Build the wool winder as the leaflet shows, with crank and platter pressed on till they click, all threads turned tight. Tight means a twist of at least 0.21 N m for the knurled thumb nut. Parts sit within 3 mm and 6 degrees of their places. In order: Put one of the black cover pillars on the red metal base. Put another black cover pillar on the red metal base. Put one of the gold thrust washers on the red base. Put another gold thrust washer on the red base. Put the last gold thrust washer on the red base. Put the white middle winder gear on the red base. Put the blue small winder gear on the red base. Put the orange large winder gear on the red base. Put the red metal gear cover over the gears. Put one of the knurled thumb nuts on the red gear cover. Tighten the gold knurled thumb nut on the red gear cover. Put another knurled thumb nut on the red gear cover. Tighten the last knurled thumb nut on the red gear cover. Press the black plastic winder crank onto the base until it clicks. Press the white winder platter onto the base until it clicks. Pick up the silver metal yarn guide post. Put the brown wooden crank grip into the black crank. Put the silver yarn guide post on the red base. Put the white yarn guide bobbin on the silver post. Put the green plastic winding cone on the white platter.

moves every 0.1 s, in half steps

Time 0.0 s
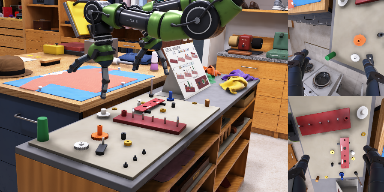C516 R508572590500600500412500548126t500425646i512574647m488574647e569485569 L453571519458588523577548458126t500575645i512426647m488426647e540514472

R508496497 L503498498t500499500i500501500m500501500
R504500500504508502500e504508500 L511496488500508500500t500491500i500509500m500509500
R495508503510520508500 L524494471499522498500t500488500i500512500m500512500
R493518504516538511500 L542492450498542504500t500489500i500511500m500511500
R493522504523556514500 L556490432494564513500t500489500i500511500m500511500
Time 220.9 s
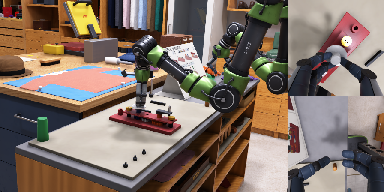C516 R601589663504600497588495453025t500478629i512521631m488521631e654582599 L499602566497600493497507600009t500515643i512483645m488494645e572579520

L501516494
L501508494
L501498494
L502488496
L502484496
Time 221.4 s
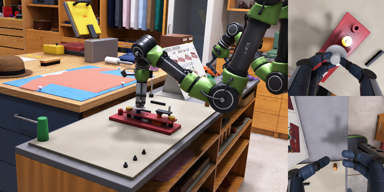C516 R600589663505600497588495453025t500478629i512521631m488521631e654582599 L499601566498600492497508600009t500515643i512482645m488495645e572579520

L503480498t500482493i500517494m500513494
L503484498t500487496i500514496m500509496
hold
Lt500485494i500515495m500510495
Lt500483492i500517494m500512494
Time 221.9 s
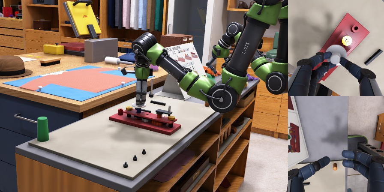C516 R600589663505600497588495453025t500478629i512521631m488521631e654582599 L499599566499600492497508600010t500515644i512482646m488495645e571579520

Lt500480491i500519493m500514493
Lt500479489i500519492m500514492
L502500499t500489496i500510497m500507497
L502506499t500501500i500500501m500499500
L502510499t500502500i500498500m500498500
Lt500503500i500498500m500497500
L502494499t500504500i500497499m500496500
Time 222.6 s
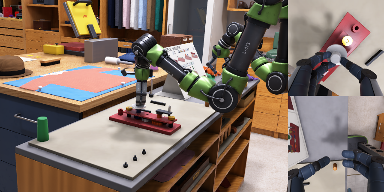C516 R600589663505600497588495453025t500478629i512521631m488521631e654582599 L499601566499600492497508600014t500517644i512480647m488493645e572579520

L502468499i500496499m500496500
L502446511i500498500m500495500
L505436530500498500500t500499500i500501500
L511436560t500500501m500491501
L515440595502496499500t500501501i500501500m500491501
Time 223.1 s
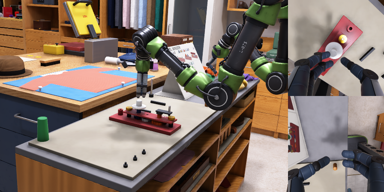C516 R600589663505600498588495453025t500478629i512521631m488521631e654582599 L499591570498600492496508600020t500520644i512478646m488486646e568577523

L520448625502494499500t500502501i500502500m500494501
L523458648502492499500t500501501i500501500
L527468657502492499500
L528476662503492501500
L529484663503492501500
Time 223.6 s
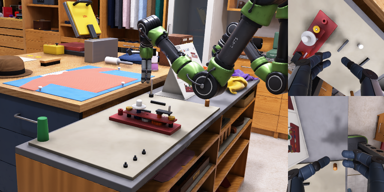C516 R600589663505600498588495453025t500478629i512521631m488521631e654582599 L503583599500600492492508599024t500521645i512480646m488480647e561572538

L527490664503490501500
L527498664503490501500
L526502663504492499500
L526510663504492499500
L526514663504492499500
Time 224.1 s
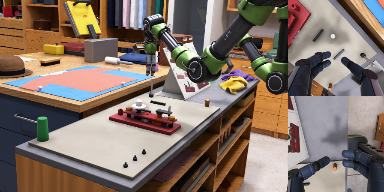C516 R600589663505600498588495453025t500478629i512521631m488521631e654582599 L508583633501600493485507599024t500521646i512480646m488480647e558562557

L525522658503492501500
L525532654504492502500
L520540633
L517548602504496502500
L510542563
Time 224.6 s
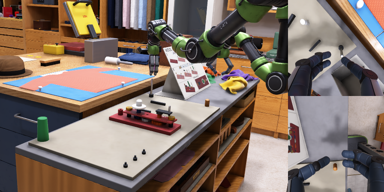C516 R600589663505600497588495453025t500478629i512521631m488521631e654582598 L513590664501600494481506598024t500521646i512480646m488480647e558546575

L504528528503498501500
hold
hold
L501500497
hold
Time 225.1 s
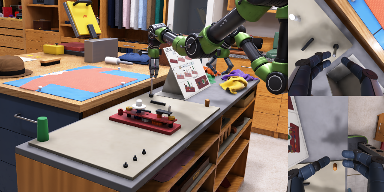C516 R600589663504600497588495453025t500478629i512521631m488521631e654582598 L514593668501600495480505598024t500521646i512480646m488480647e558543577

L501502497
L499516496
L497532495
L497552495
L498564497
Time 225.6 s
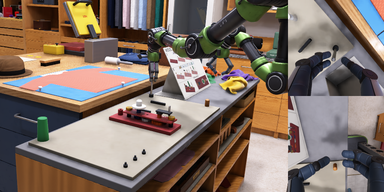C516 R600589663504600497588495453025t500478629i512521631m488521631e654582599 L513599668501600495480505598024t500521646i512480646m488480647e557543577

L501568497
L501562497
L502548496
L502532496
L501518497
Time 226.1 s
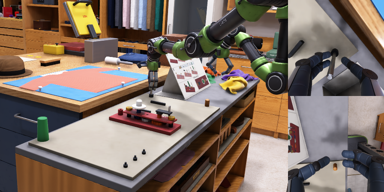C516 R600589663504600497588495453025t500478629i512521631m488521631e654582599 L513610668501600495480506598024t500521646i512480646m488480647e557543578

hold
hold
Lt500496500i500503500m500504500
Lt500495500i500504500m500505500
Lt500495500i500504500m500505500
Lt500495500i500504500m500505500
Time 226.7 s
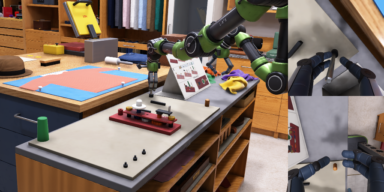C516 R600589663504600497588495453025t500478629i512521631m488521631e654582599 L513611668501600495480505598016t500517646i512483646m488484647e557542578

Lt500495500i500504500m500505500
Lt500495500i500504500m500505500
Lt500495500i500504500m500505500
Lt500495500i500504500m500505500
Lt500495500i500504500m500505500
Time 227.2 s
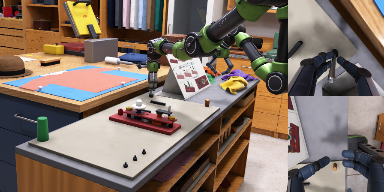C516 R600589663504600497588495453025t500478629i512521631m488521631e654582599 L513611668501600495480505598003t500510646i512488646m488491647e557542578

Lt500496500i500505500m500505500
Lt500499500i500502500
Lt500497498i500502499m500502499
Lt500495497i500503498m500503498
hold
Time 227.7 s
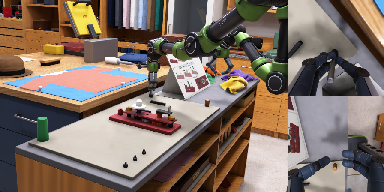C516 R600589663504600497588495453025t500478629i512521631m488521631e654582599 L513611668501600495480505598000t500506645i512490647m488496646e557542578

Lt500494498i500505498m500503498
Lm500503499
hold
Lt500498499i500502499m500501499
Lm500502499
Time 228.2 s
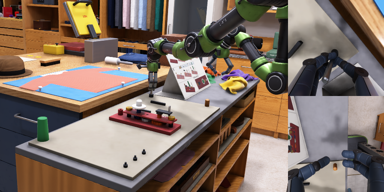C516 R600589663504600497588495453025t500478629i512521631m488521631e654582599 L513611668501600495480505598000t500504644i512493646m488496646e557542578

L501496494
hold
hold
hold
L501486497
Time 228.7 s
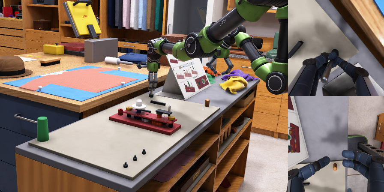C516 R600589663504600497588495453025t500478629i512521631m488521631e654582598 L513611667501600495480505598000t500504644i512493645m488496646e557543578

L501474494
L499462496
L499456491
L491452475t500497499i500502500
L483452449
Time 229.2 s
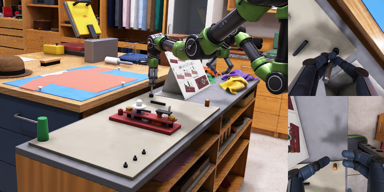C516 R600589663504600497588495453025t500478629i512521631m488521631e654582599 L513604666501600495480505598000t500504644i512493646m488496646e557545576

L469454413499500498500t500496498i500503499m500503499
L456458383
L446468361496500498500
L442476347
L439482342494500499500
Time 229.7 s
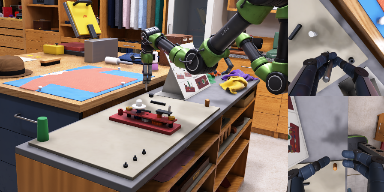C516 R600589663504600497588495453025t500478629i512521631m488521631e654582599 L504597644501600494480506598000t500503644i512493645m488496646e556558561

L439488339m500503499
L438494340494502499500
L439498339
L438502340494500499500
L438504340494500499500
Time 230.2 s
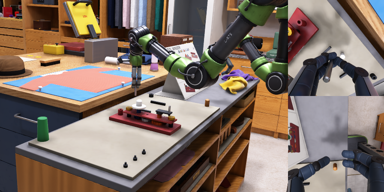C516 R600589663504600497588495453025t500478629i512521631m488521631e654582599 L491596611502600492480508598000t500503644i512493645m488496646e555567544

L439508342
L443510348496500498500
L451514372496500498500
L463516400
L478512438
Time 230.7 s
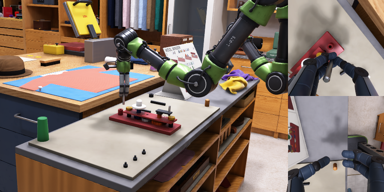C516 R600589663504600497588495453025t500478629i512521631m488521631e654582599 L479598583503599490480510597000t500503644i512493645m488497646e553570532

hold
L498502489
hold
hold
L502498499
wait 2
